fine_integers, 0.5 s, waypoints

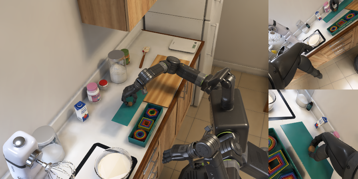R 583 -104 136, 1 0 -100, 99 15 1, 19, tips 15 29 124, 24 63 126, 6 63 125, -10 42 57, -22 41 51. L 302 374 283, 0 0 -100, -94 34 0, 96, tips 15 12 123, 21 -106 124, 4 -106 125, -13 -107 122, -28 -104 102. Base. Camera 371 1023 1331, 11 -72 -69, -99 -10 -6
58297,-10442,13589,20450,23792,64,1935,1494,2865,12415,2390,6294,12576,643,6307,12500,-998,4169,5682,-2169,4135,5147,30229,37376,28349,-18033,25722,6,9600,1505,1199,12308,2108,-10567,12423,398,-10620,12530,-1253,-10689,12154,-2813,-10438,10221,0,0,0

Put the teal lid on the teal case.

47829,-9328,11978,20194,24041,-47,421,1703,4617,11915,2187,5198,12281,548,5550,12214,-1044,4266,5585,-2134,4128,5138,30249,37418,28339,-18037,25723,4,9600,1506,1198,12309,2108,-10565,12424,398,-10619,12530,-1253,-10689,12154,-2813,-10438,10221,5,2,3
